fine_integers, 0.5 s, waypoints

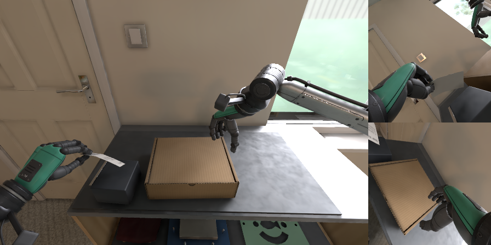R 532 -89 987, -12 -8 -99, 84 53 -14, 66, tips 15 6 124, 21 87 125, 4 87 125, -13 88 122, -27 88 109. L 455 304 986, 82 -20 -54, -48 27 -83, 0, tips 15 -42 123, 21 -55 125, 4 -52 125, -12 -50 122, -27 -51 109. Base. Camera 154 6 1302, 83 6 -55, 6 -100 -1
53151,-8906,98679,-14845,-26837,1928,6566,1491,649,12431,2089,8691,12516,439,8740,12486,-1273,8769,12165,-2683,8825,10946,45477,30383,98577,-12814,19080,-9275,0,1530,-4210,12336,2077,-5543,12476,358,-5248,12525,-1224,-4956,12182,-2708,-5139,10932,0,0,0

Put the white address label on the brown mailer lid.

53144,-8910,98670,-14844,-26835,1931,6562,1498,689,12433,2091,8681,12517,442,8745,12482,-1271,8788,12165,-2748,8919,10939,45576,30110,98962,-12807,19055,-9285,31,1539,-4912,12138,2077,-5143,12376,458,-4948,12325,-1225,-4949,12183,-2715,-5132,10932,4,-3,-2
